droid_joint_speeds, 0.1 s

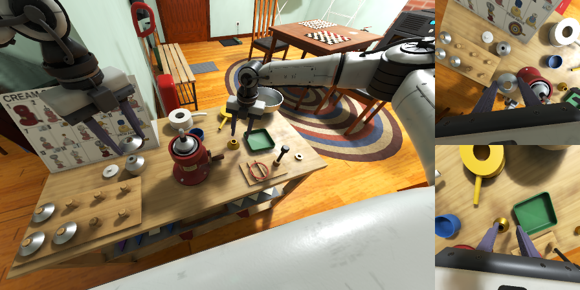R joints 95 37 -110 84 -84 74 -101, 528 -227 57, 0 0 -100, -56 -83 0, 50. L joints 115 34 -104 101 -70 88 -75, 442 142 224, 0 1 -100, 66 -75 -1, 57. Torso joints 267. Base. Head -15 52. Camera 143 -20 520, 60 -16 -78, -26 -96 0

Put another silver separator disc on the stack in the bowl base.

[0.00, 0.00, 0.00, 0.00, 0.00, 0.00, 0.00, 0.61, 0.02, -0.68, 0.11, -0.50, 0.17, 0.03, 0.19, 0.59, -0.002, 0.000, 0.000, 0.00, 0.00, 0.00]
